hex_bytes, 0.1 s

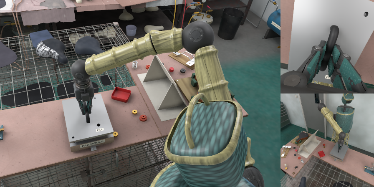R -195 903 821, 0 100 0, 94 0 33, 16. Base. Camera 1906, 5 69 72, 100 -7 0

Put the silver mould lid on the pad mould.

80280285A800800800FFF800800800
